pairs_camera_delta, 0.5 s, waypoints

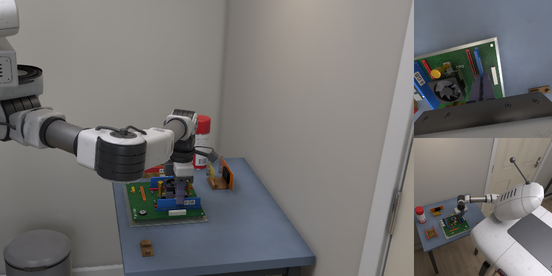R -76 168 1413, -7 93 36, 23 37 -90, 4. Base. Camera 725, 6 -93 -36

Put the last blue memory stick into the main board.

position x=-1 y=+17 z=+7 rotation rx=+0.1 ry=-0.1 rz=+0.0 grip=-4
